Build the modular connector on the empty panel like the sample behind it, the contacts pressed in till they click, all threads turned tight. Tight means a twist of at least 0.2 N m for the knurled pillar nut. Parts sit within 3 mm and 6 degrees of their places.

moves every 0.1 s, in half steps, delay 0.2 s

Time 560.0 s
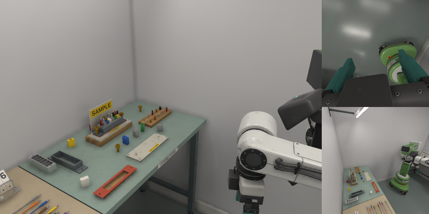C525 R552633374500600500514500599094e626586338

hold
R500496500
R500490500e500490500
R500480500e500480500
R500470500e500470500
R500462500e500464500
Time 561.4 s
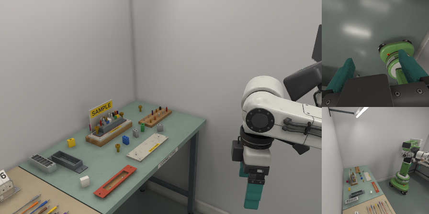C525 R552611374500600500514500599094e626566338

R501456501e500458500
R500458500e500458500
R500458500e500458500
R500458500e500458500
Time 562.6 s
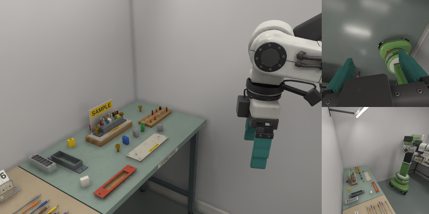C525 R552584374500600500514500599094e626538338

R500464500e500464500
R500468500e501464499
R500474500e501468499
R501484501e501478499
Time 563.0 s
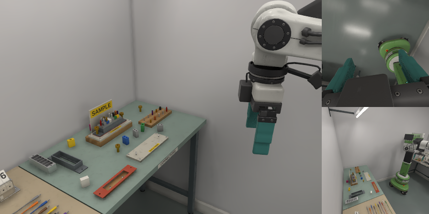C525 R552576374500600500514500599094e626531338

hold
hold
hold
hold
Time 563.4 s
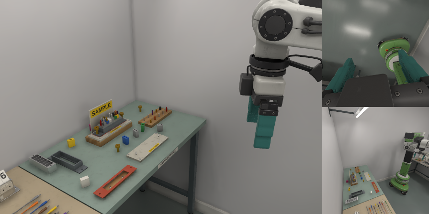C525 R552575374500600500514500599094e626528338

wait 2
B502500499
B505500498
B508499497
B511499495
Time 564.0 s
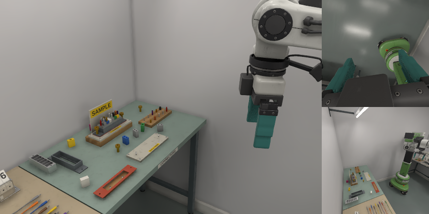C525 R552574375500600500515500599094e625528338

R500498500 B514499494
B516498493
B519498492
B522498490
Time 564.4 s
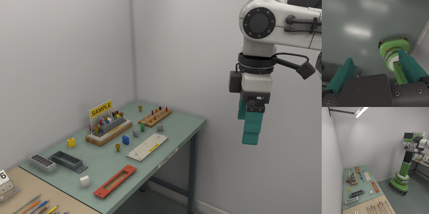C525 R545574378500600500516500599094e617528342

B525498489
B528498489
B530497488
B531497486
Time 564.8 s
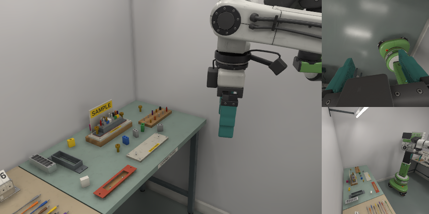C525 R534574386500600500519500598094e604528347

B533497485
B536497485
B538496484
B539496483
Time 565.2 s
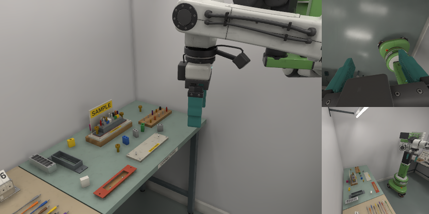C525 R519574397500600500524500597094e586528356

B539496483
B540496483
B542496482
B543496481
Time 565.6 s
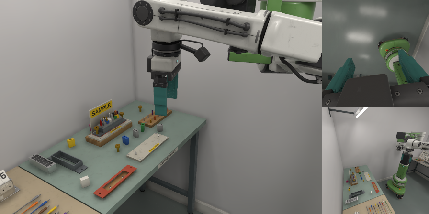C525 R501574412500600500529500596094e566528367

B543496482
B542496482
B542496481
B542496481
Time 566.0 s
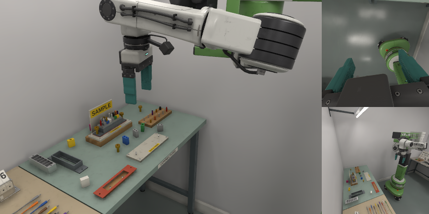C525 R482574429500600500534500594094e545528380

B542495482
B541496483
B540496483
B539496483
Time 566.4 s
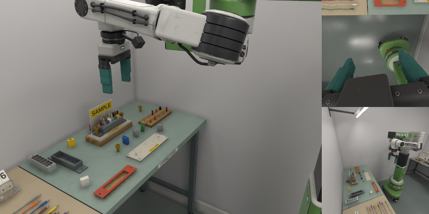C525 R465574447500600500540500592094e525528395

B538496484
B536497485
B534497485
B532497486
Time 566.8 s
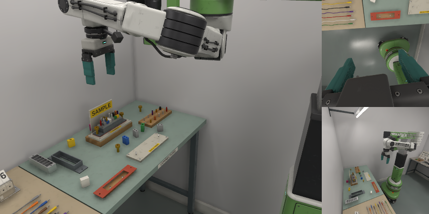C525 R450574464500600500544500590094e507528409

B530497487
B528497488
B526498489
B523498490
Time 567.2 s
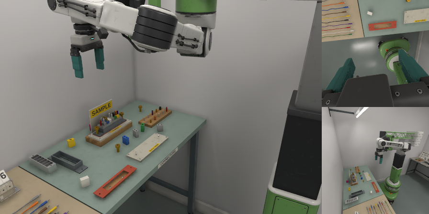C525 R438574478500600500548500588094e494528420

B520498491
B517498493
B514499494
B512499495
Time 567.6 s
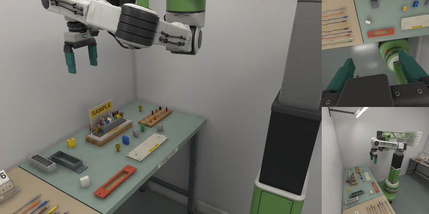C525 R431574489500600500551500586094e485528429

B509499496
B505500498
B502500499
hold
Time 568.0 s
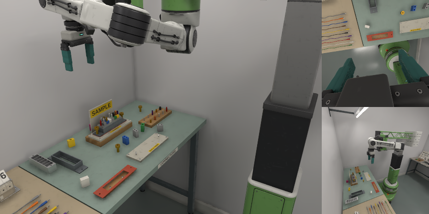C525 R427574494500600500552500585094e481528432

hold
hold
E500501
E508514
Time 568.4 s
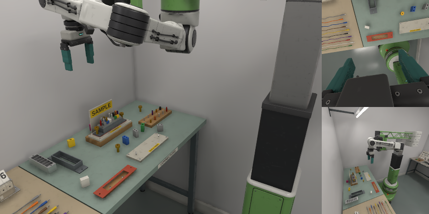C525 R427574494500600500552500585094e481528432

E522542
E539574
E551596
E553599
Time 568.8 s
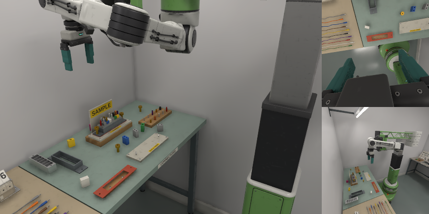C525 R427574494500600500552500585094e481528432

E543580
hold
hold
hold
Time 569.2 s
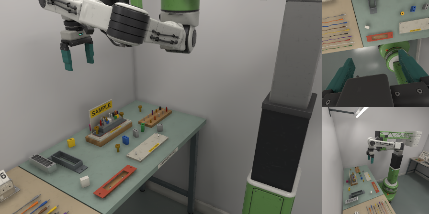C525 R427574494500600500552500585094e481528432

hold
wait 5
R499498502502500501500
R498496506503500502500
R497496507503502502500
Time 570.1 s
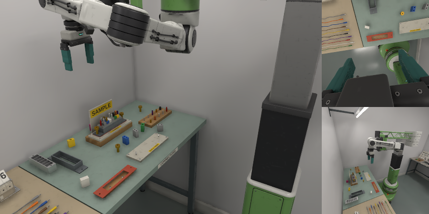C525 R427574494500600501552499585094e481528432

R494494511505502504500e494516498
R493492512506500505500e495520496
R493492515508500506500e498516496
R492490517508502509500e497516498
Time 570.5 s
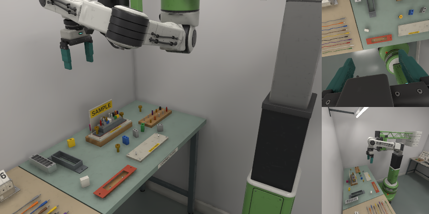C525 R426573496497600505552498585094e480530432

R491486518510502510500e495524496
R491484521512502510500e495528496
R491484521512502510500e495528496
R488482521514502511500e495530496
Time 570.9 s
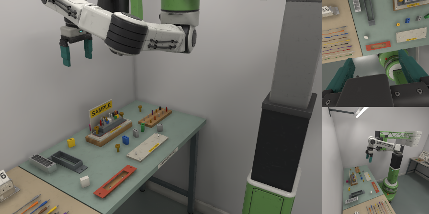C525 R424570500490599512554495584094e479535431

R488478521516500512500e495534496
R488474521517500514500e494538498
R488472521517500514500e491544498
R488470521519500515500e494544498
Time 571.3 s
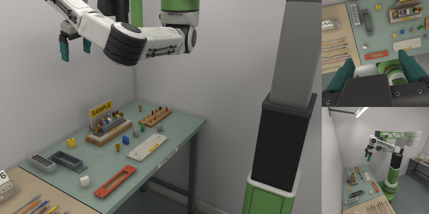C525 R421566505481595523555491583094e478542431

R488468518520500516500e493544502
R489464517523498516500e493548502
R489460514525496517500e496552502
R490460510525496517500e498552503
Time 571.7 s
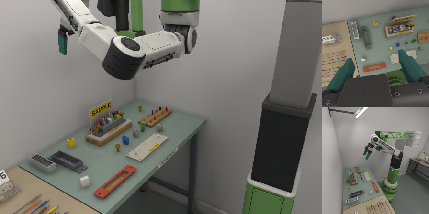C525 R419559509470588537556484581094e476552431

R492458504527496517500e498558506
R492456501529494518500e494564511
R492454494529492518500e496564512
R492454488529490518500e497562513
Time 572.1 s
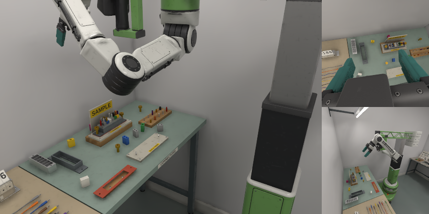C525 R417549510458574553556475579094e476565432

R495454481532490518500e500564516
R496456473535488517500e503568518
R497456465535486517500e505570522
R499460456536484516500e506572525
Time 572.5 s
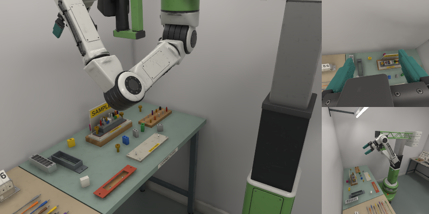C525 R415539506444553564553464576094e476578436

R501466447537482514500e509572527
R503472438537480514500e511574532
R507476431537480514500e511574537
R510486423540478514500e518578542
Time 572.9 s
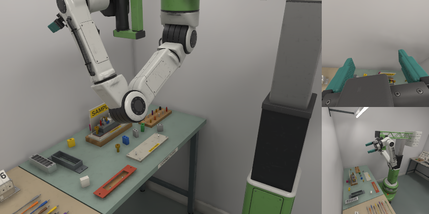C525 R415532495431528567548449571094e477594442

R512492418541476512500e518574545
R514494422540476511500e508564547
R514492437535482510500e493550551
R512486459530488511500e478534549
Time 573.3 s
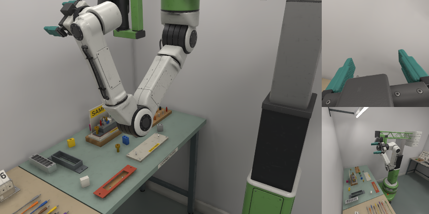C525 R418530477419501558543433561094e480610451

R509478479524494512500e464520548
R507476491522496510500e456510549
R507478495522498510500e453508552
R505484494524500509500e456508555
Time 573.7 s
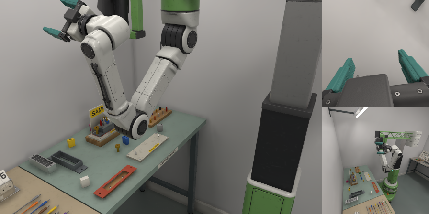C525 R420526471416484552545426549094e473615462

R502492491526500506500e459508557
R502498488527500504500e461510561
R502504488527500504500e464510564
R501506493523500506500e466506565
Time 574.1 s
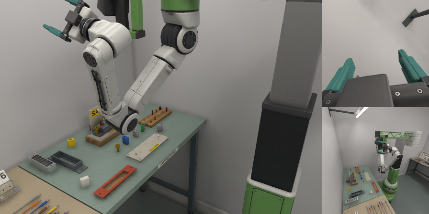C525 R421524469417470547549420534094e464617474

R500500500518502509500e465500567
R501488508512502517500e459490567
R505478517505502522500e452482569
R505474522503500525500e451474574
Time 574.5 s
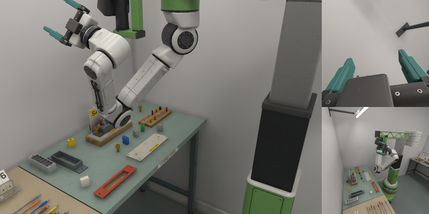C525 R421524469421457543555420522094e456617489

R505476522503500528500e455472579
R504482524504500527500e461472584
R503490522507500523500e467470589
R500496523510500523500e475468595
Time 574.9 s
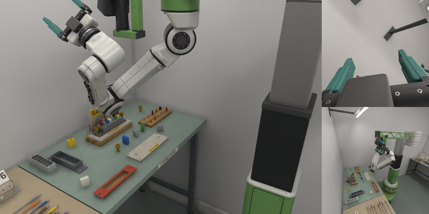C525 R422519473431441542570432520094e447611506

R497506523511500522500e481470600
R493514525513500518500e490470602
R490520528516500515500e499470604
R486526530518500512500e508472606
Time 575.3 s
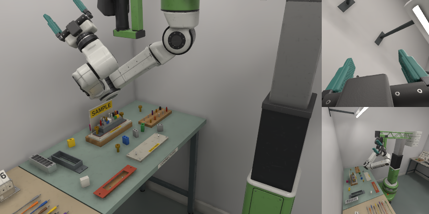C525 R422520478441427536580442515094e443604527

R484526523525496510500e519474605
R482518503537492509500e531482599
R482512478545486505500e538492584
R481512459549484503500e540502568
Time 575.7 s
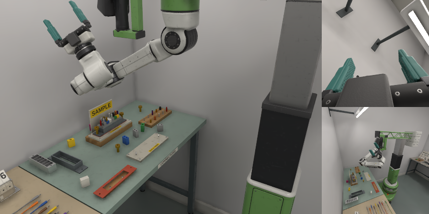C525 R418525483447417519585447506094e447599550

R485516452548482500500e540506555
R486526453548482497500e541506548
R488536454548482495500e542506547
R488546457546482493500e542506544
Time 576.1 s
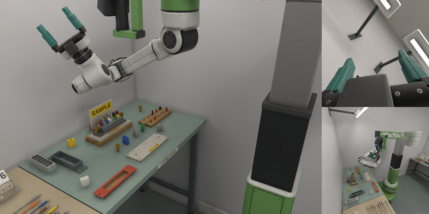C525 R414530473448417482585447498094e455600563

R491554460546484491500e542506541
R492564465546484488500e544506538
R494572472544484487500e547504537
R496578479544484484500e547504535
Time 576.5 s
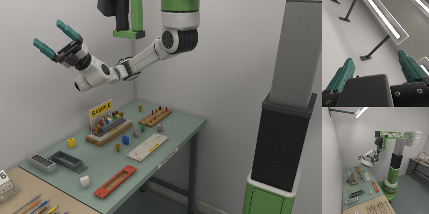C525 R412542465446432450582443489094e465602572

R498584486542486482500e545504533
R502588491541486481500e545504531
R504592498540488478500e547504527
R508594506539488477500e547504525
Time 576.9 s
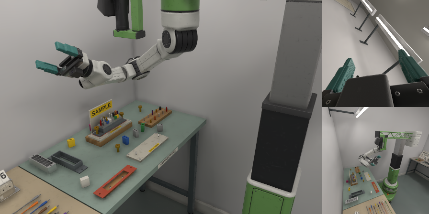C525 R412560462446459426576438479094e475603579

R514594511537488476500e547504525
R516596518536490475500e545502523
R521594525534490473500e545502521
R525594530534490473500e545504518
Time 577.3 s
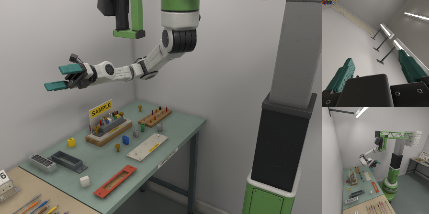C525 R414581464448490415566432467094e485604584

R528590532531490474500e543502514
R534588535531490474500e540500514
R537584537531490474500e536498513
R543580539533490475500e530492514
